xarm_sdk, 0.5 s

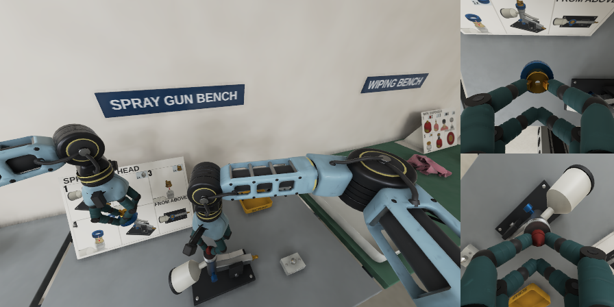R 379 27 190, 0 0 -100, 46 89 0, 10, tips 18 -12 130, 19 15 131, -19 3 130, -19 -6 130. L 428 267 260, 0 0 -100, 25 -97 0, 18, tips 19 18 130, 19 -17 130, -19 -4 125, -19 5 125. Base. Camera 143 -4 633, 84 -6 -54, -7 -100 0
right.set_servo_cartesian([378.9, 27.3, 189.7, -179.9, 0.3, 152.7])
right.set_gripper_position(79)
right.move_thumb(17.9, -12.0, 129.8)
right.move_index(18.6, 14.6, 130.7)
right.move_middle(-18.6, 3.3, 130.0)
right.move_ring(-18.6, -5.7, 129.6)
left.set_servo_cartesian([428.0, 266.9, 260.4, 179.8, 0.2, 14.8])
left.set_gripper_position(139)
left.move_thumb(18.6, 17.6, 130.2)
left.move_index(18.6, -16.8, 130.0)
left.move_middle(-18.6, -4.5, 125.3)
left.move_ring(-18.6, 4.9, 125.4)
base.move(0.0, 0.0, 0.0)

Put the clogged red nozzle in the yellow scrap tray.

right.set_servo_cartesian([381.9, 25.4, 210.4, -179.9, 0.3, 152.0])
right.set_gripper_position(0)
right.move_thumb(18.2, 18.0, 110.8)
right.move_index(18.6, -30.5, 93.9)
right.move_middle(-18.6, -36.6, 91.1)
right.move_ring(-18.6, 34.2, 92.7)
left.set_servo_cartesian([427.7, 266.7, 260.8, 179.9, 0.1, 14.8])
left.set_gripper_position(24)
left.move_thumb(18.6, -14.8, 111.6)
left.move_index(18.6, 27.6, 96.7)
left.move_middle(-18.6, 25.1, 102.1)
left.move_ring(-18.6, -25.1, 101.2)
base.move(-0.1, 0.0, 0.0)
